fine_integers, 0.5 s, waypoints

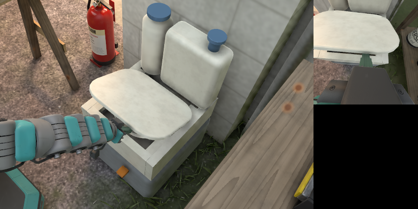R 618 165 525, 45 45 -77, 71 -71 0, 0. Camera 614 -363 1447, 10 56 -82, 99 -7 7
61818,16482,52495,-25254,-10460,-9073,0

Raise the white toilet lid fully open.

67649,22342,62513,-24939,-10357,-9589,45
